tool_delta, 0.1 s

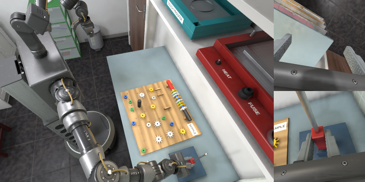R 307 907 131, 82 53 23, 27 0 -96, 23. L -321 683 887, 0 100 0, -54 0 84, 110. Base. Camera 1017, 1 83 55, 100 -1 0

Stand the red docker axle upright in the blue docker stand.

R495499503500500500477 L500500500 B500500500
